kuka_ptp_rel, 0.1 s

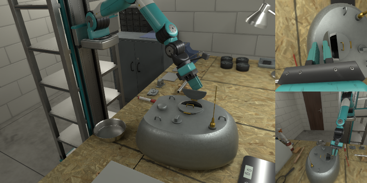R joints 14 60 83 1 -2 -23, 864 -257 1093, 60 -16 -78, 8 -96 26, 13. Torso joints 927. Camera 1098 -1082 1529, -48 74 -47, 86 51 -8

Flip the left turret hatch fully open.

PTP_REL {A1 -2.07, A2 0.53, A3 0.74, A4 4.13, A5 -2.28, A6 0.58}
